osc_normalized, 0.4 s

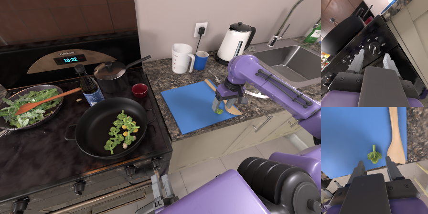R 362 -465 966, 0 0 -100, -22 -98 0, 61. L 238 -90 848, 99 -17 0, -11 -63 -77, 56. Base. Head -26 50. Camera 120 -34 1445, 58 -28 -77, -44 -90 0

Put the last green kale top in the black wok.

[0.000, -0.002, -0.108, 0.000, 0.000, 0.014, -0.30, 0.000, 0.000, 0.000, 0.000, 0.000, 0.000, -0.19, 0.000, 0.000, 0.000, 0.000, 0.000]
